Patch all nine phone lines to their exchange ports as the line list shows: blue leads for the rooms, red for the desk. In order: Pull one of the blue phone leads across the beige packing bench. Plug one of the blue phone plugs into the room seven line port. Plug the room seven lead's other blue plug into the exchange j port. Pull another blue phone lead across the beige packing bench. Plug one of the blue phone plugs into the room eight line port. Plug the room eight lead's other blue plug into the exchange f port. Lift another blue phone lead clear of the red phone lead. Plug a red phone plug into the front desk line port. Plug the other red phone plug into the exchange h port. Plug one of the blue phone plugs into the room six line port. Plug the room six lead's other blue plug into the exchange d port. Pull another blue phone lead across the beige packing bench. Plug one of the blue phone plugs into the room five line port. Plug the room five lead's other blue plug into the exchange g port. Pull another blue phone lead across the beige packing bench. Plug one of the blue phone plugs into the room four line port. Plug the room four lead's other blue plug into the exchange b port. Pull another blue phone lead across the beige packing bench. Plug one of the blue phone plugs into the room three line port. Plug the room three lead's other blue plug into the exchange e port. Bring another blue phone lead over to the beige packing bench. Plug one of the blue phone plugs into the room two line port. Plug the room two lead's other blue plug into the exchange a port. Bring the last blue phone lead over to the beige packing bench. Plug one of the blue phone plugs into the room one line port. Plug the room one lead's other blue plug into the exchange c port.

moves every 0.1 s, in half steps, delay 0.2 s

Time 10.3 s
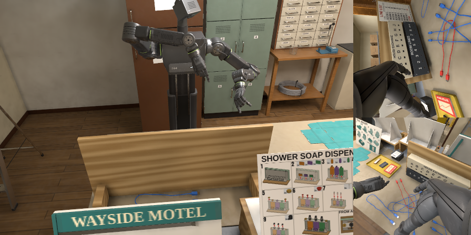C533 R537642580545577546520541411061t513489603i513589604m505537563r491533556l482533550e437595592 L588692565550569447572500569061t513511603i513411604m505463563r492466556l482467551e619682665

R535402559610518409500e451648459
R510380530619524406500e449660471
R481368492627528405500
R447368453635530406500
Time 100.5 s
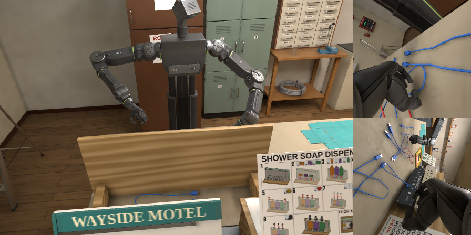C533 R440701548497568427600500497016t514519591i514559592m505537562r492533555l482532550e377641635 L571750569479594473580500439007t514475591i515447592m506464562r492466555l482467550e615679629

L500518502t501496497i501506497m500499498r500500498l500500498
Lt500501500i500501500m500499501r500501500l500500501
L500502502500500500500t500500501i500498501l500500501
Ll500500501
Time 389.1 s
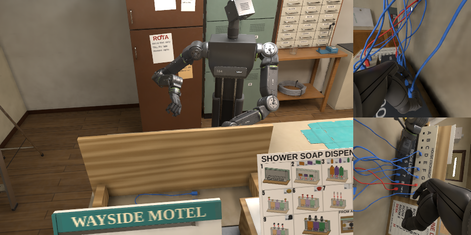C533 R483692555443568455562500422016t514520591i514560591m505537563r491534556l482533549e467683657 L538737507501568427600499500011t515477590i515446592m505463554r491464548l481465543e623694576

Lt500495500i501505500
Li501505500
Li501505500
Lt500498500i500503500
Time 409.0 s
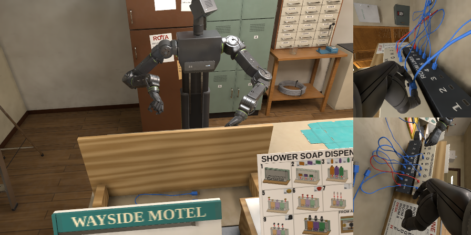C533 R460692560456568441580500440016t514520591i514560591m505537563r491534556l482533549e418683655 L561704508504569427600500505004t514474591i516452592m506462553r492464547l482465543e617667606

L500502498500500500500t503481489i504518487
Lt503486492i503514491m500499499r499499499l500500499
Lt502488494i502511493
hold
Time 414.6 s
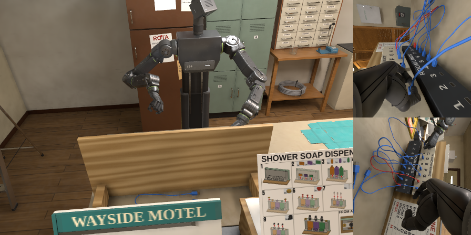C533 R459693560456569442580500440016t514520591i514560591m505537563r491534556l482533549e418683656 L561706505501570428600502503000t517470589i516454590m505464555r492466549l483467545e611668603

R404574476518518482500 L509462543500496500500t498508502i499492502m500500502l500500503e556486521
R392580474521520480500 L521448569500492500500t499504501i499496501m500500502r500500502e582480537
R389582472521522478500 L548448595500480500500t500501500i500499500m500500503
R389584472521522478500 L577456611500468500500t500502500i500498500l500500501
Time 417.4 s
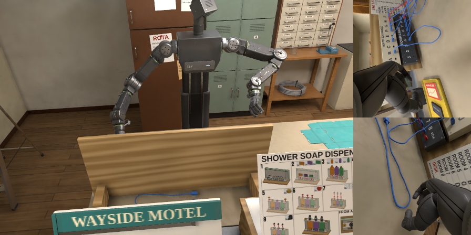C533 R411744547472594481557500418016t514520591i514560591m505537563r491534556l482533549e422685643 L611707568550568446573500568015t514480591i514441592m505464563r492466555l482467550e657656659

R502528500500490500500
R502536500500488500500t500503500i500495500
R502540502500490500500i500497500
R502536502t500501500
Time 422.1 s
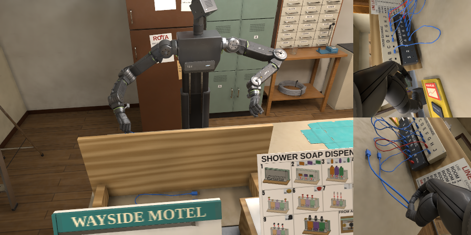C533 R421714555490596474566487426000t514534592i516544592m505538553r491536547l481536542e412674656 L611707568550568446573500568015t514480591i514441592m505464563r492466555l482467550e657656659

R536380535497494477500
R534382535497494479500
R534384535497494479500
R534386535497494479500
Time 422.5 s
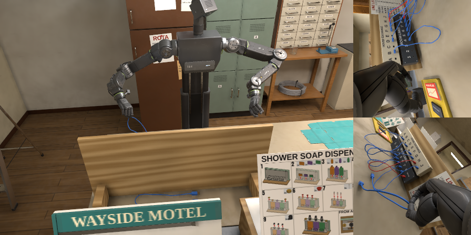C533 R427693560503596472566477428000t514534592i516544592m505538553r491536547l482536542e409670660 L611707568550568446573500568015t514480591i514441592m505464563r492466555l482467550e657656658

R534386535497494477500
R534388535497494477500
R534390535497494479500
R534394533497496479500e490480497
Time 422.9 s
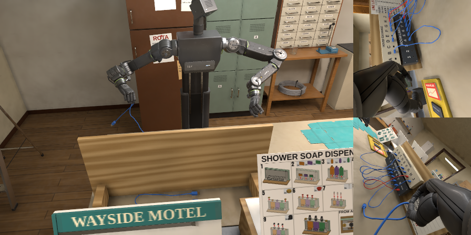C533 R433674566515594470565467431000t514534592i516544592m505538553r491536547l482536542e409668661 L611707568550568446573500568015t514480591i514441592m505464563r492466555l482467550e657656658

R530400530498496482500e484464502
R525420525498496484500e486466502
R518444518
R511470511499498494500
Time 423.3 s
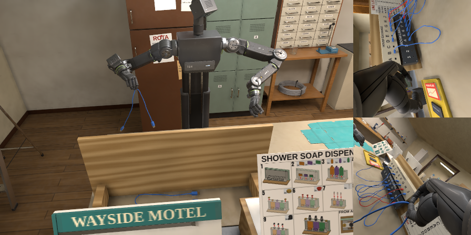C533 R439657571526592469562460433000t514534592i516544592m505538553r491536547l482536542e407664662 L611707568550568446573500568015t514480591i514441592m505464563r492466555l482467550e657656658

Rt505521483i505481484
Rt503517488i503485488m500500499
R500498502t502513492i502489492r500500499
hold
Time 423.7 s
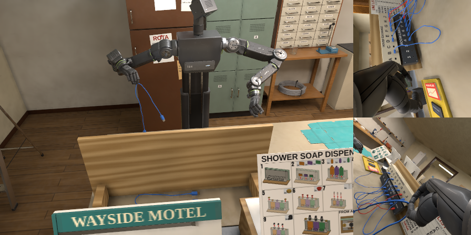C533 R440653572528591469562458434000t514534592i516544592m505538553r491536547l482536542e406663661 L611707568550568446573500568015t514480591i514441592m505464563r492466555l482467550e657656658

hold
Rm500500501
Rr500500501
hold
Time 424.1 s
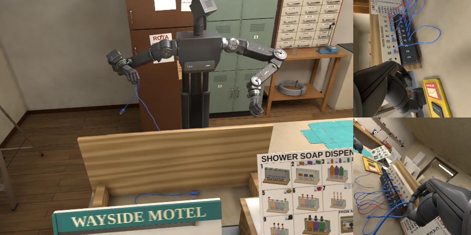C533 R440653572529591469562458434000t515534592i517544593m505538552r491536546l482536542e406663661 L611707568550568446573500568015t514480591i514441592m505464563r492466555l482467550e657656658

hold
hold
hold
hold
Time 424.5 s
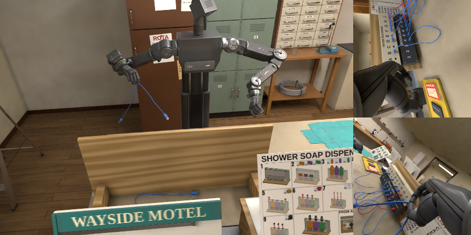C533 R440653572529591469562458434000t515534592i517544593m505538553r492536547l481536542e406663661 L611707568550568446573500568015t514480591i514441592m505464563r492466555l482467550e657656658

hold
hold
hold
hold
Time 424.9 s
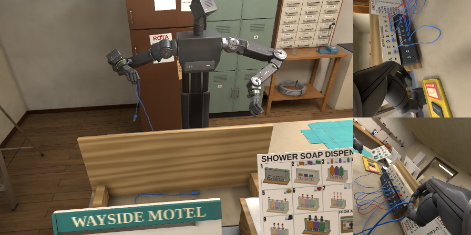C533 R440653572529591469562458434000t515534592i517544593m505538553r492536547l482536542e406663661 L611707568550568446573500568015t514480591i514441592m505464563r492466555l482467550e657656658

hold
hold
hold
hold
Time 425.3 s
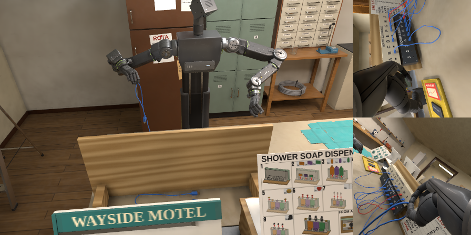C533 R440653572529591469562458434000t515534592i517544593m505538553r492536547l482536542e406663661 L611707568550568446573500568015t514480591i514441592m505464563r492466555l482467550e657656658

hold
hold
hold
hold
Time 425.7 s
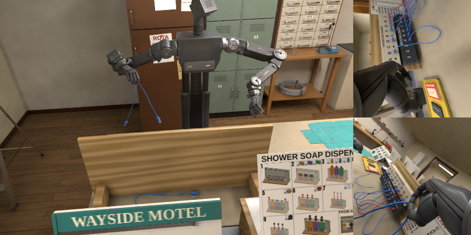C533 R440653572529591469562458434000t515534592i517544593m505538553r492536547l482536542e406663661 L611707568550568446573500568015t514480591i514441592m505464563r492466555l482467550e657656658

hold
hold
hold
hold
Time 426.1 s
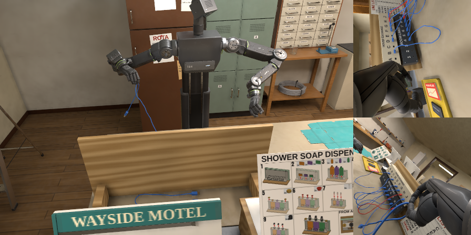C533 R440653572529591469562458434000t515534592i517544593m505538553r492536547l482536542e406663661 L611707568550568446573500568015t514480591i514441592m505464563r492466555l482467550e657656658

hold
hold
hold
hold
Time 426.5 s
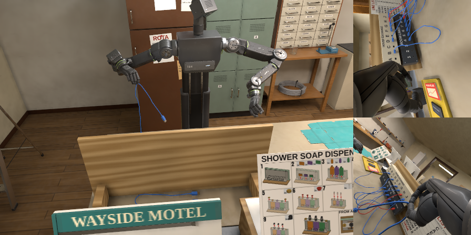C533 R440653572529591469562458434000t515534592i517544593m505538553r492536547l481536542e406663661 L611707568550568446573500568015t514480591i514441592m505464563r492466555l482467550e657656658

hold
hold
hold
hold
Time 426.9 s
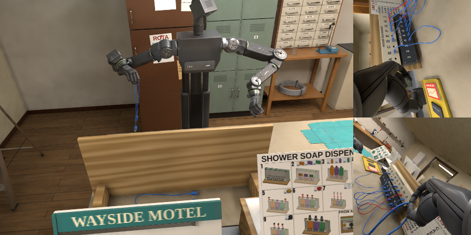C533 R440653572529591469562458434000t515534592i517544593m505538553r492536547l482536542e406663661 L611707568550568446573500568015t514480591i514441592m505464563r492466555l482467550e657656658

hold
hold
hold
hold
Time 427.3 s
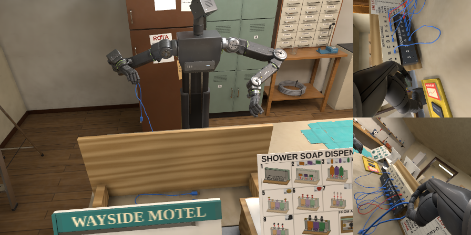C533 R440653572529591469562458434000t515534592i517544593m505538553r492536547l482536542e406663661 L611707568550568446573500568015t514480591i514441592m505464563r492466555l482467550e657656658

hold
hold
hold
hold
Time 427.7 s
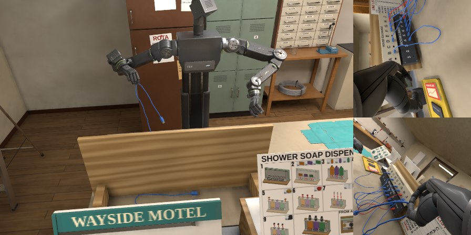C533 R440653572529591469562458434000t515534592i517544593m505538553r492536547l482536542e406663661 L611707568550568446573500568015t514480591i514441592m505464563r492466555l482467550e657656658

hold
hold
hold
hold
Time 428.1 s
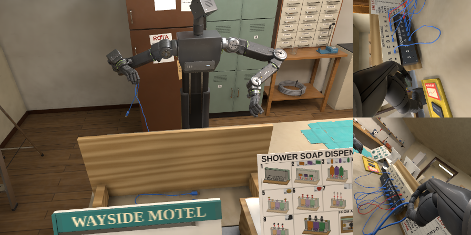C533 R440653572529591469562458434000t515534592i517544593m505538553r492536547l482536542e406663661 L611707568550568446573500568015t514480591i514441592m505464563r492466555l482467550e657656658

hold
hold
hold
hold
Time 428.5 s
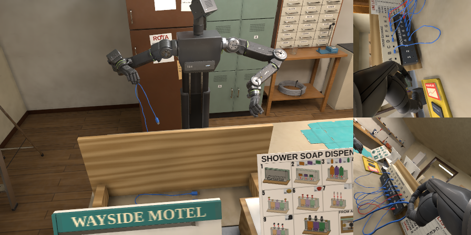C533 R440653572529591469562458434000t515534592i517544593m505538553r492536547l482536542e406663661 L611707568550568446573500568015t514480591i514441592m505464563r492466555l482467550e657656658

hold
hold
hold
hold
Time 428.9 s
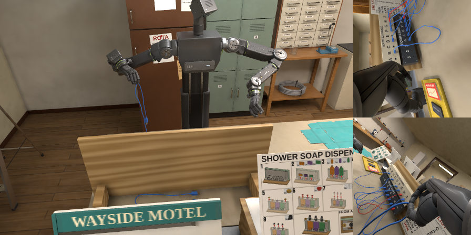C533 R440653572529591469562458434000t515534592i517544593m505538553r492536547l481536542e406663661 L611707568550568446573500568015t514480591i514441592m505464563r492466555l482467550e657656658

hold
hold
hold
hold
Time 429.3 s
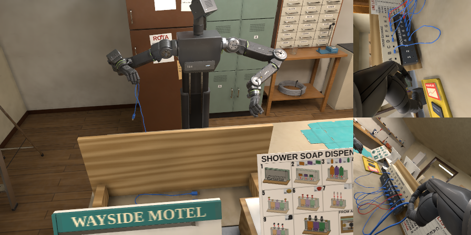C533 R440653572529591469562458434000t515534592i517544593m505538553r492536547l482536542e406663661 L611707568550568446573500568015t514480591i514441592m505464563r492466555l482467550e657656658

hold
hold
hold
hold
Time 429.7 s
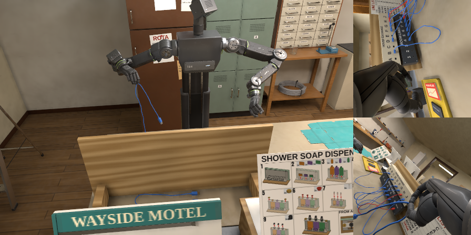C533 R440653572529591469562458434000t515534592i517544593m505538553r492536547l482536542e406663661 L611707568550568446573500568015t514480591i514441592m505464563r492466555l482467550e657656658

hold
hold
hold
hold
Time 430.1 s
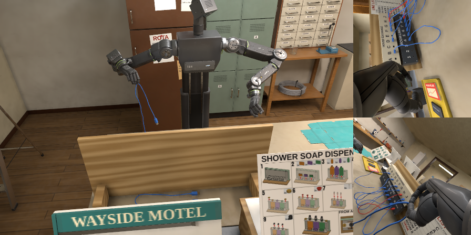C533 R440653572529591469562458434000t515534592i517544593m505538553r492536547l482536542e406663661 L611707568550568446573500568015t514480591i514441592m505464563r492466555l482467550e657656658

hold
hold
hold
hold
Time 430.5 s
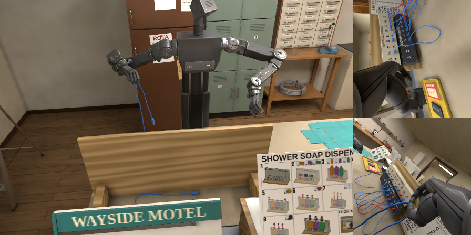C533 R440653572529591469562458434000t515534592i517544593m505538553r492536547l482536542e406663661 L611707568550568446573500568015t514480591i514441592m505464563r492466555l482467550e657656658

hold
hold
hold
hold
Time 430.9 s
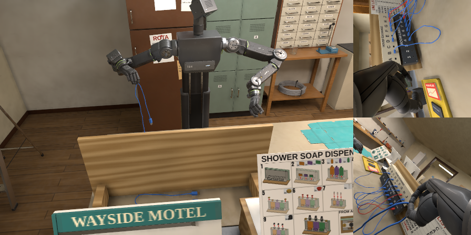C533 R440653572529591469562458434000t515534592i517544593m505538553r492536547l482536542e406663661 L611707568550568446573500568015t514480591i514441592m505464563r492466555l482467550e657656658

hold
hold
hold
hold
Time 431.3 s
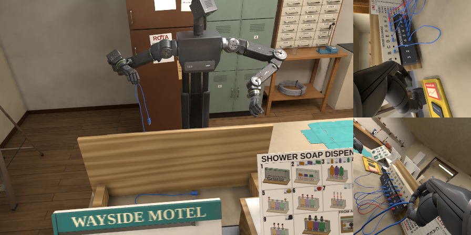C533 R440653572529591469562458434000t515534592i517544593m505538553r492536547l482536542e406663661 L611707568550568446573500568015t514480591i514441592m505464563r492466555l482467550e657656658

hold
hold
hold
hold
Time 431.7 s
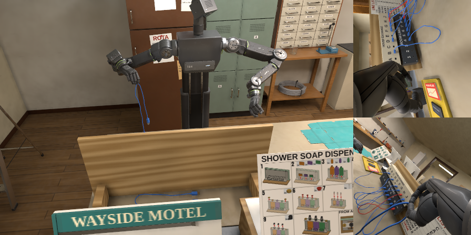C533 R440653572529591469562458434000t515534592i517544593m505538553r492536547l481536542e406663661 L611707568550568446573500568015t514480591i514441592m505464563r492466555l482467550e657656658

hold
hold
hold
hold
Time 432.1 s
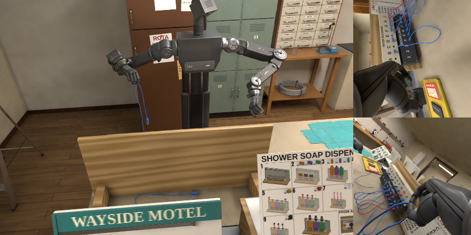C533 R440653572529591469562458434000t515534592i517544593m505538553r492536547l482536542e406663661 L611707568550568446573500568015t514480591i514441592m505464563r492466555l482467550e657656658

hold
hold
hold
hold
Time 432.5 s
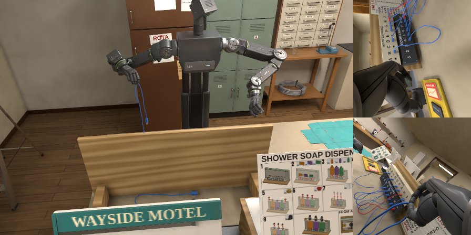C533 R440653572529591469562458434000t515534592i517544593m505538553r492536547l482536542e406663661 L611707568550568446573500568015t514480591i514441592m505464563r492466555l482467550e657656658

hold
hold
hold
hold
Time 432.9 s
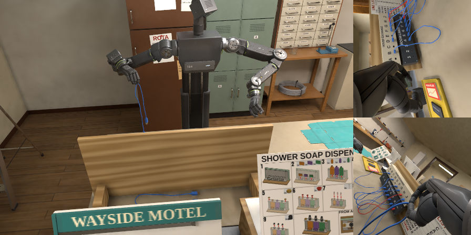C533 R440653572529591469562458434000t515534592i517544593m505538553r492536547l482536542e406663661 L611707568550568446573500568015t514480591i514441592m505464563r492466555l482467550e657656658

hold
R508498503
R516498504
R528498505498498498500
R539500507
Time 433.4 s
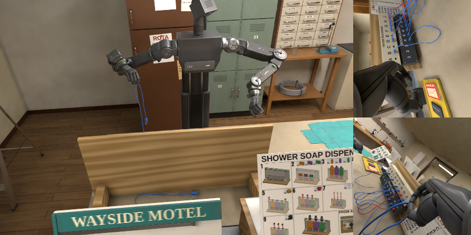C533 R441653572528591469562458434000t515534592i517544593m505538553r492536547l482536542e406663661 L611707568550568446573500568015t514480591i514441592m505464563r492466555l482467550e657656658

R553500509498496498500
R567498511496496498500
R581498510497494496500
R593498512497494496500t502514491i502487491l500500501
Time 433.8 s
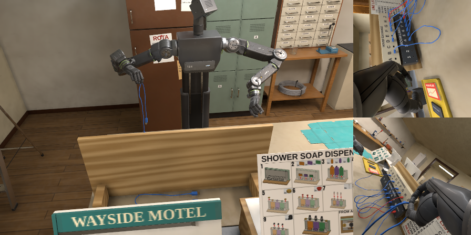C533 R448653573530590468562457435000t515534592i517544593m505538553r492536547l482536542e406663661 L611707568550568446573500568015t514480591i514441592m505464563r492466555l482467550e657656658

R607498514497494494500t502516489i502486489e491474489
R619498513495494493500t503518487i503484487e486456482
R632500511495492493500t504520485i504482485
R640500508495492493500t504521483i504481483
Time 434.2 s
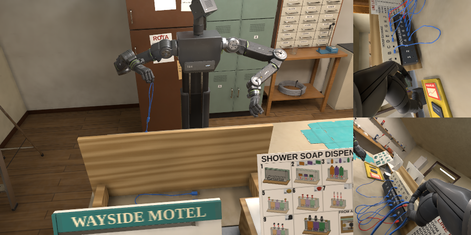C533 R465653574533589468563454438000t514534592i516544593m505538553r492536547l481536543e405659659 L611707568550568446573500568015t514480591i514441592m505464563r492466555l482467550e657656658

R643502504493492493500t505523481i505479481
R637502501493494493500e504286420
R633504499495492493500e531304397
R637508499495486491500
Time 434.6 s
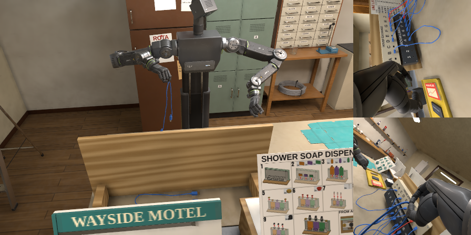C533 R488653574536587466564450441000t514534592i516544592m505538553r492536547l481536543e402633649 L611707568550568446573500568015t514480591i514441592m505464563r492466555l482467550e657656658

R642508492495484489500
R642508480493486489500e575474350
R634506473493490489500e589480358
R627504468493490489500e599480373 L500498502
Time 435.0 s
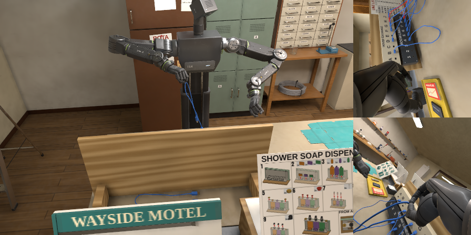C533 R511655573541585466566447447000t514534592i516544593m505538553r492536547l481536543e412615626 L611707568550568446573500568015t514480591i514441592m505464563r492466555l482467550e657656658

R615504468493492489500e594484395
R601504468493492491500e591484415
R587504469495494491500e577496431
R572504469495496493500
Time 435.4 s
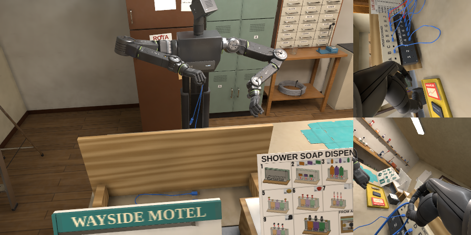C533 R533656567547582466566443452000t514534592i516544593m505538553r492536547l481536543e429611607 L611707568550568446573500568015t514480591i514441592m505464563r492466555l482467550e657656659

R560504471497496494500
R547504476497496496500e547510466
R530510484e535504476
R517518492e524498485
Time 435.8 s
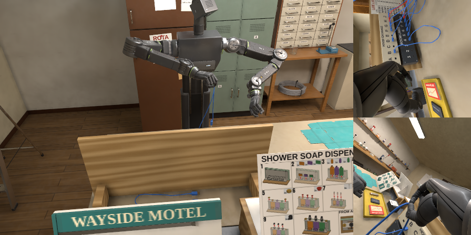C533 R546657562550580467566440455000t514534592i516544593m505538553r492536547l481536543e439612599 L612707568550568446573500568015t514480591i514441592m505464563r492466555l482467550e657656659

R498536504500500502500t504521484i504481484r500500499e513504492
R480556514501500504500t503517488i503485488m500500499l500500499e502506496
R469572522505500507500t502513492i502489492e498506498
R463580525505500509500i502488492e498506498
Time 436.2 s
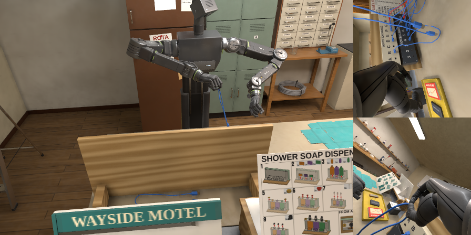C533 R549661560551580467566439456000t514534592i516544593m505538553r492536547l481536543e442612597 L612707568550568446573500568015t514480591i514441592m505464563r492466555l482467550e657656659

R460584527507500509500t502513491i502488491e502504496
R460586527505500509500t502515490i502487490e511502493
R458584529507500511500t502513491i502488491m500500501e511502493
R465564524t502515490i502487490e509500495
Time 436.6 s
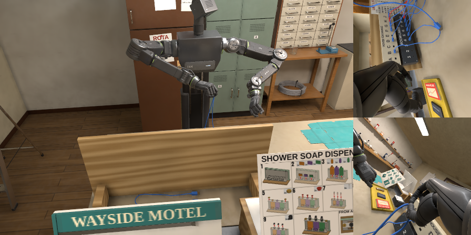C533 R542676564547583469569444454000t514534592i516544593m505538552r492536546l481536542e442613596 L611707568550568446573500568015t514480591i514441592m505464563r492466555l482467550e657656659

Rt502513491i502488491l501500501e502500498
R491512507502500502500t503515490i503487490
Rt502513492i502488492
hold
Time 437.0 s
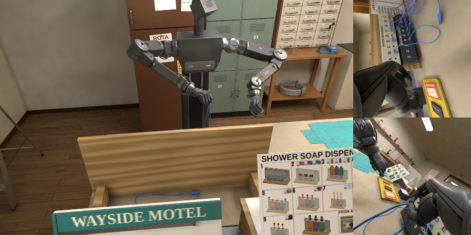C533 R537686568544585471571448453000t514534592i516544593m505538553r492536546l481536542e443614596 L611707568550568446573500568015t514480591i514441592m505464563r492466555l482467550e657656659

R498498502
hold
hold
R498500504
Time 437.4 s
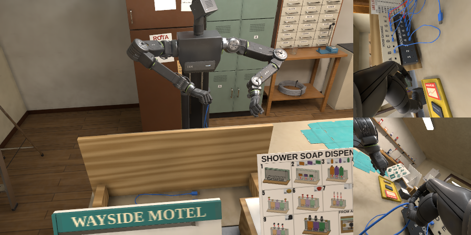C533 R537686568543585471571448453000t514534592i516544593m505538553r492536546l482536543e443614596 L612707568550568446573500568015t514480591i514441592m505464563r492466555l482467550e657656659

R491504509502500502500
R480512514503500504500
R461524525507500511500
R443536535510500515500
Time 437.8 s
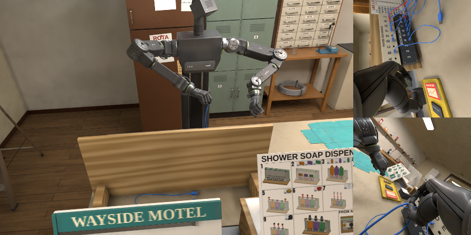C533 R536687568543586472572449453000t514534592i516544593m505538553r492536546l482536543e443613596 L611707568550568446573500568015t514480591i514441592m505464563r492466555l482467550e657656659

R430546544512500518500
R426552547514500520500t503515490i503486490e471494521
R423554549514500520500t503517488i503484488e473492519
R421554549513500522500t504519486i504483486
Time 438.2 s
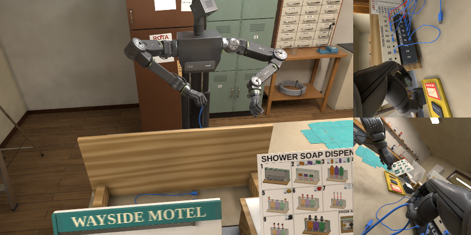C533 R527693574535591477576458450000t514534592i516544593m505538553r492536546l482536543e437613599 L611707568550568446573500568015t514480591i514441592m505464563r492466555l482467550e657656659

R422556547513500522500t504521484i504481484
R423558549515500522500t505523482i505480482
R423558549515500522500t505523481i505479481
R424558547515500522500e484502512
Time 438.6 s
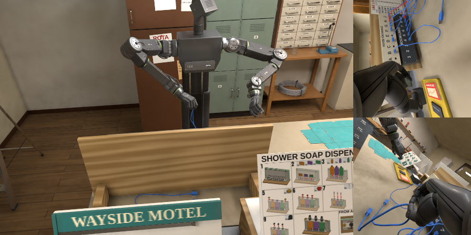C533 R513703582524596484580471447000t514534592i516544593m505538553r492536546l482536543e433613603 L611707568550568446573500568015t514480591i514441592m505464563r492466555l482467550e657656659

R424560547513498522500e491504507
R426560547514498520500e491508505
R428558545514500520500
R432554542512500520500
